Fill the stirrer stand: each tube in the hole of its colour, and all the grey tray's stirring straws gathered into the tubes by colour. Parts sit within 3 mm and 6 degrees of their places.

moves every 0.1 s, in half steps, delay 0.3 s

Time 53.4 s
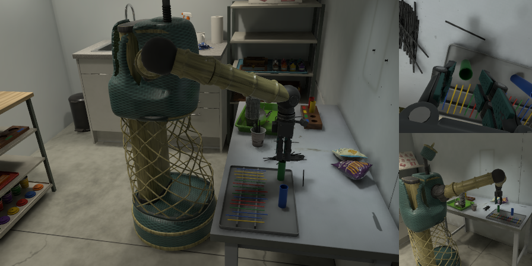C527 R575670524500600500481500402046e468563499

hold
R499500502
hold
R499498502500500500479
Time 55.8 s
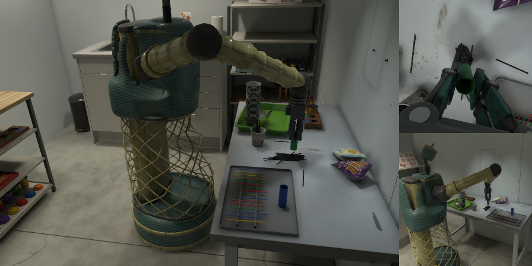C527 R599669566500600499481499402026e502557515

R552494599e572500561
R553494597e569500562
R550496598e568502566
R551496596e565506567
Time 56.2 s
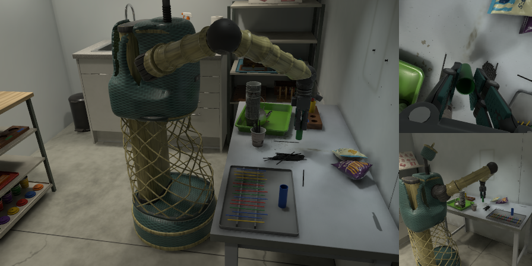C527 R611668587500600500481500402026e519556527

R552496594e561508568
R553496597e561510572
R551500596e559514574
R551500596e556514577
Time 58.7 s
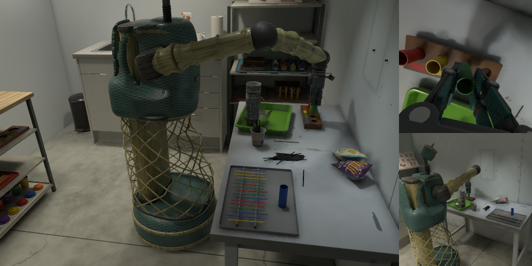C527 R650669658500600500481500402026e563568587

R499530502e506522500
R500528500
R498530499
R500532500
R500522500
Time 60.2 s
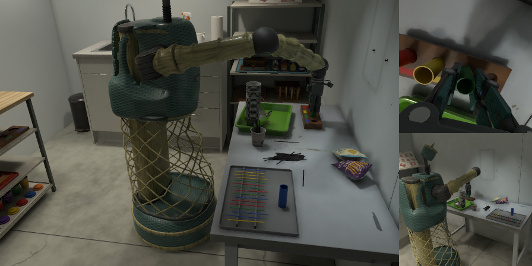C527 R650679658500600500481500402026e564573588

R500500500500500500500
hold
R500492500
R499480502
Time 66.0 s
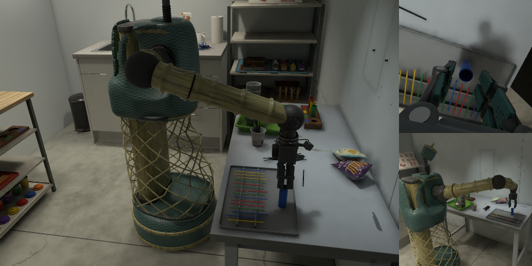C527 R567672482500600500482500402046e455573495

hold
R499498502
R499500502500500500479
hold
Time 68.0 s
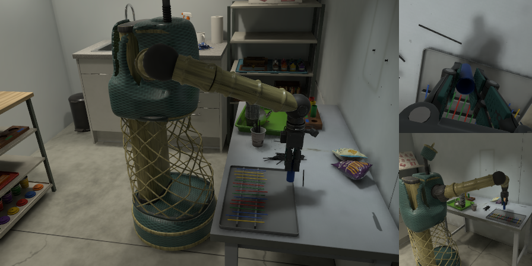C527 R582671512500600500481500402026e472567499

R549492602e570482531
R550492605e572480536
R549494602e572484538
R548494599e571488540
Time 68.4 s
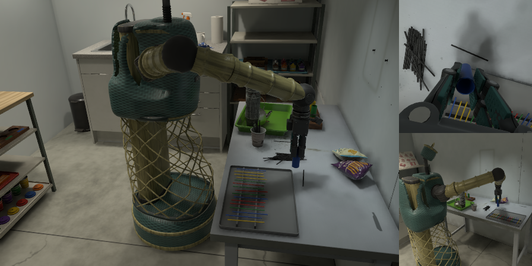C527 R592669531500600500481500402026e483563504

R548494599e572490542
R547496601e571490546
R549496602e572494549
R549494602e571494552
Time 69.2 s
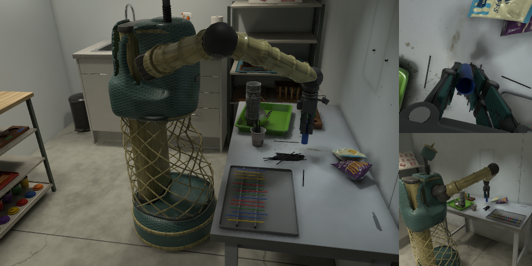C527 R613667575500600499481499402026e515558523

R549496602e564506565
R548498599e563508569
R548500599e560508572
R548500599e557512573
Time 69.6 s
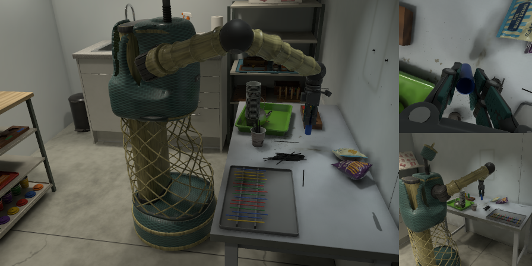C527 R625666599500600499481499402026e534558540

R548500599e554514574
R547502597e552516575
R545504594e547516576
R539504583e540518567
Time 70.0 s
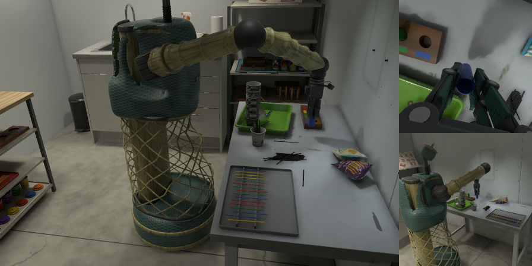C527 R636666621500600499481499402026e547561557

R531506568
R525506549
R518508534
hold
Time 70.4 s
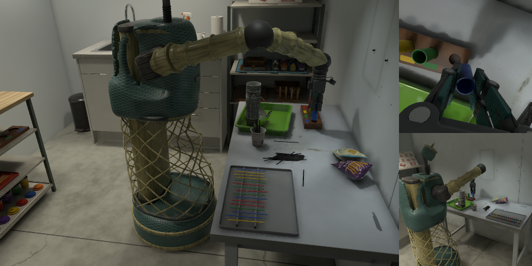C527 R644667637500600499481499402026e554564569

R501502504502500501500
hold
hold
hold
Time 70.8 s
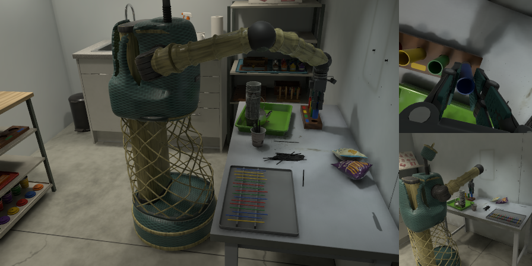C527 R647669643500600499481499402026e558566576

R501500498
R499502497
R498514499
R499524502501500498500
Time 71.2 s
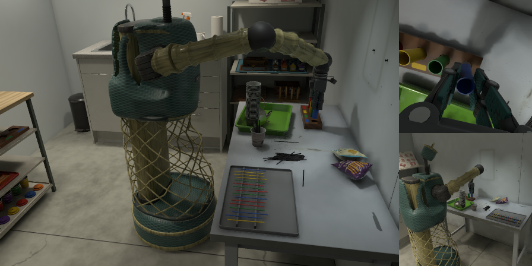C527 R647669643500600500481500402026e558566576

R499528502
R500526500e505518498
R500530500e506520500
R500530500e508520503
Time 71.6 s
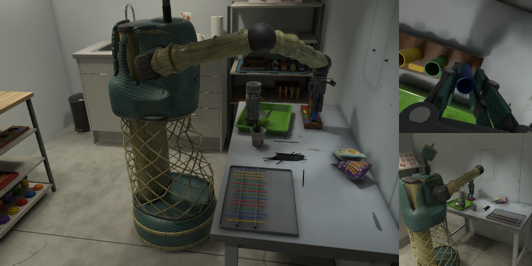C527 R647673643500600500481500402026e559568576

R499518502
hold
hold
R500500500
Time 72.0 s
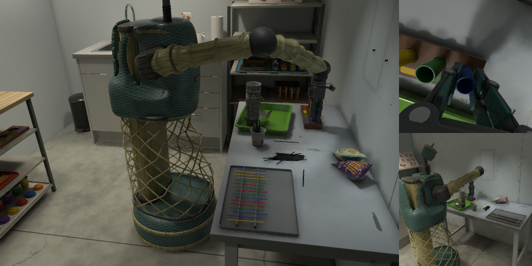C527 R647679643500600500481500402026e560572576

hold
hold
R498500499
hold
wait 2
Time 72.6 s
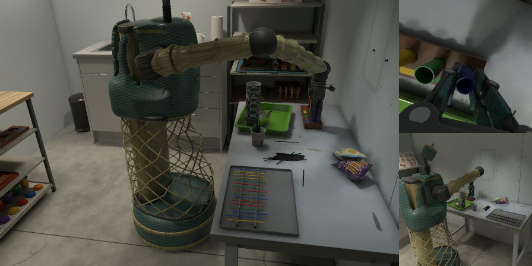C527 R647679643500600500481501402026e560571576

R500500500500500500514
hold
hold
hold
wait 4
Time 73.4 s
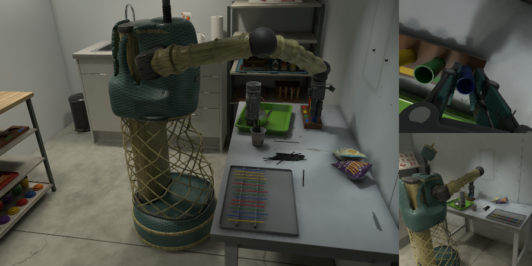C527 R647679643500600501481501402026e560571576

R500496500
R500484500
R499470502
R499456502
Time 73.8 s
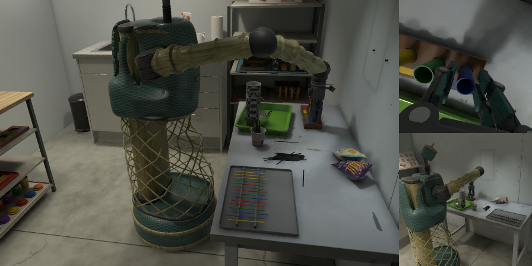C527 R647679643500600500481501402040e560571576

R496452499499500502500e492480493
R494462492501500509500
R487476483503500516500
R477484469503500520500
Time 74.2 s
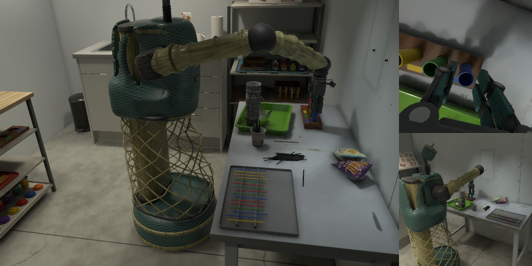C527 R646670643500600500481500402040e558567575

R465486454503500520500
R454490437503500520500e479506450
R446494424503500520500e473508438
R441500414505500521500e467506431
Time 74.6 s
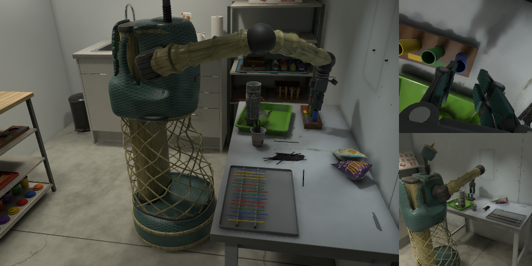C527 R642666637487599503481500402040e556567571

R436502410503500520500e464504432
R435506407502500520500e462506434
R436506405502500518500e458506432
R436508405502502518500e454506433
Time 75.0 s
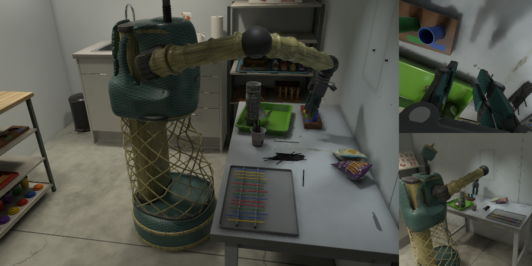C527 R631665621474597506481501402040e551568560

R434510405502500518500e454508437
R434512405502500518500e452508439
R435512407503500516500e453510441
R435514407503500516500e453510445
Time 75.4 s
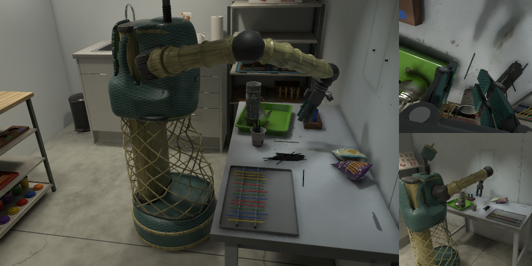C527 R617667601462592508480500402040e542569545

R435514407503500516500e454510450
R436514410500500517500e453508454
R434514409500500517500e454510456
R434516409502500518500e452516456
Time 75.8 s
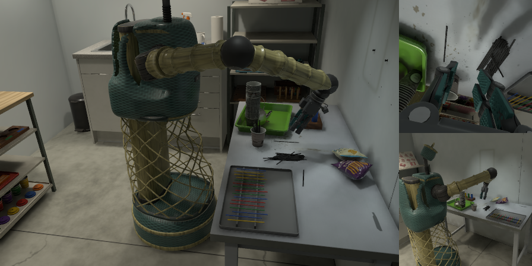C527 R602670581452587511480501402040e531571532

R434516409502500518500e455518459
R436518412502500518500e458516464
R435520414502500518500e461518467
R434520415503498520500e466522471
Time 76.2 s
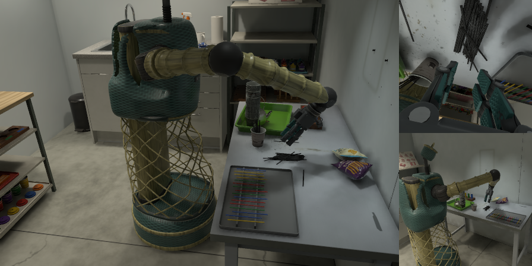C527 R586673559441580513480501402040e518574519

R437520421503498522500e474520478
R447522435503500522500e492508493
R456520451503500522500e510494508
R468514472503498520500e528482523
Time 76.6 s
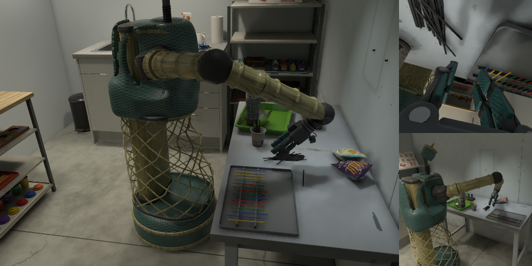C527 R572677541430570515480501402040e510578513

R478512484500498517500e532488524
R489506494499500510500e520494515
hold
hold
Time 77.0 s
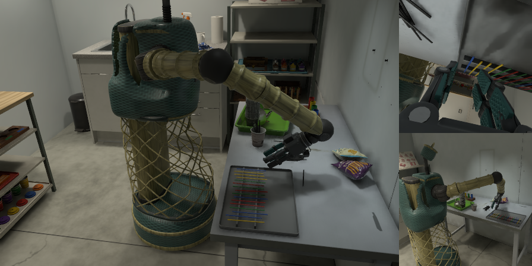C527 R565681533421560517480501402040e512577514

hold
R503500503500498500471
hold
hold
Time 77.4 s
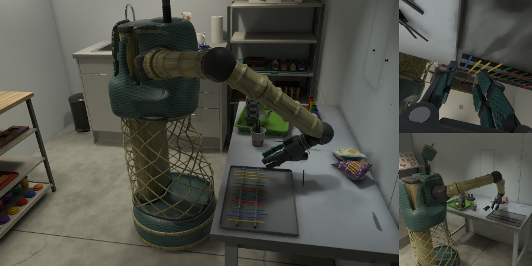C527 R564681533420557517480500402040e514576516

hold
R496502501
R487516500
R480530502
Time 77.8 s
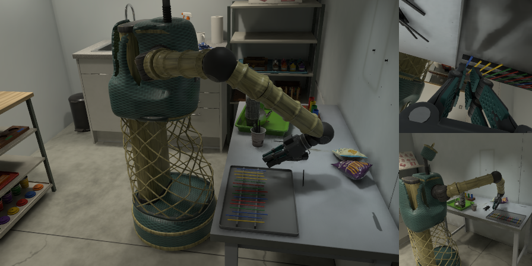C527 R564681533420557516480500402011e515576516

R482534504
R488528504
R493514502
hold
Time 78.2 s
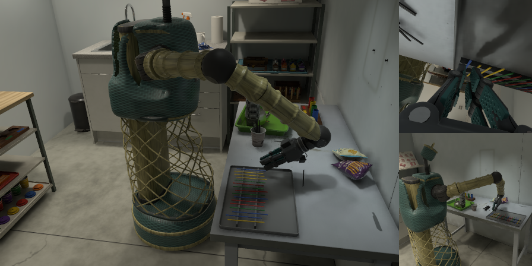C527 R562686533420557516480500402011e514577516

hold
hold
R501500503500500500496
hold
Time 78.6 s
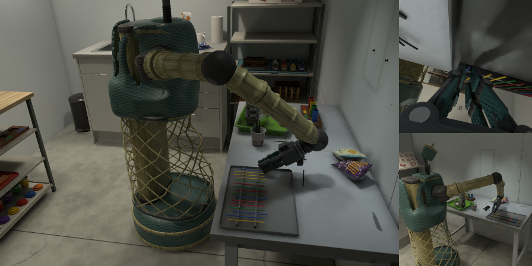C527 R560688533420557516480500402011e514579515

hold
R500498500
hold
hold
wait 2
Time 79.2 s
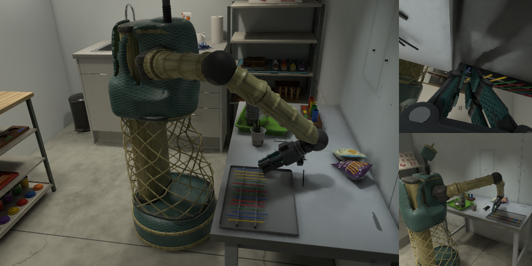C527 R560689533420557516480500402011e514579516

hold
hold
R499484502e493496495
R499466502501500498500e484484492
R504452506500498487500e470462489
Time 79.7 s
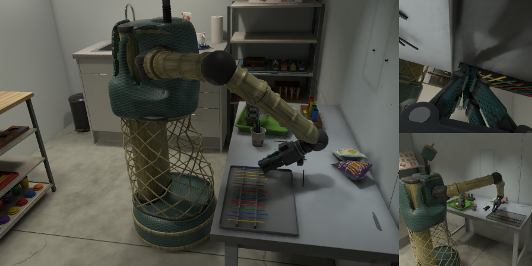C527 R560688533420557516480500402003e514579516

R512446515502494477500e458454485
R524440529502490469500
R533438544504488465500
R543436558504488463500
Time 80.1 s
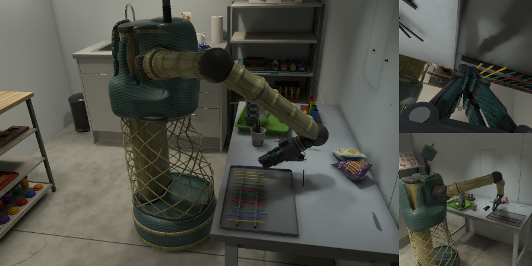C527 R561683534422560516481501402003e511575514

R550438568504490463500e476456502
R556442577504490465500e487466506
R560448583503490467500e502470513
R563454586504492470500e512470519
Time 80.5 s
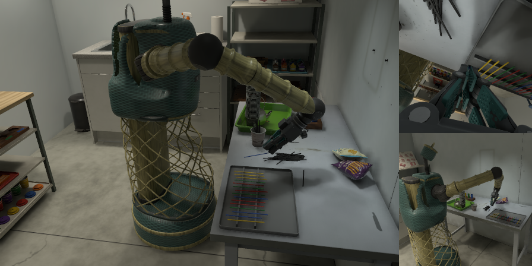C527 R568670543438578511491507401003e503563513

R565458586504492472500e517472523
R565460586504492472500e523476525
R563464586504492472500e525480526
R567464587504492472500e528480529
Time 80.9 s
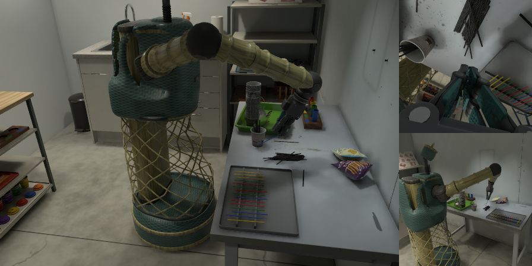C527 R582657562461592509501511401003e504554517

R567468592505492474500e533482533
R567468592503492473500e535482533
R568470590504492472500e535484533
R568472590504492470500e534486535
